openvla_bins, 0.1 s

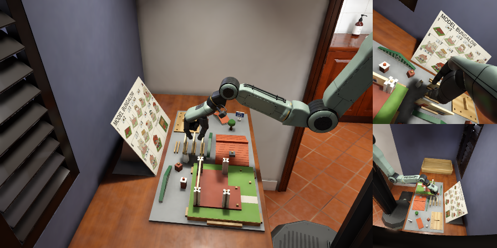R 38 52 1109, 1 82 57, -98 -12 18, 7, tips 19 38 148, 21 76 150, 8 52 90, -13 48 80. Base. Camera 809, -1 -82 -57

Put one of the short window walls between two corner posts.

128 124 140 128 128 128 16 128 128 128 128 128 128 128 128 128 128 128 128 128 128 128
